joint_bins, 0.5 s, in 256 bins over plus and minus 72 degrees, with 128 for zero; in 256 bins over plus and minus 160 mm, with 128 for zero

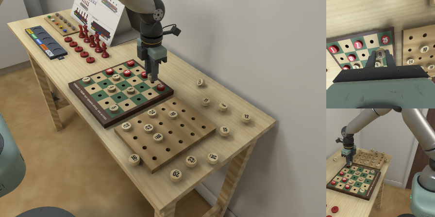R joints -6 38 -9 94 7 48 -1, 595 -4 81, 0 0 -100, -9 -100 0, 27. Torso joints 491. Camera 159 -577 588, 48 56 -68, 78 -63 4

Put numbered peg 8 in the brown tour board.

109 127 129 129 127 127 149 0 128
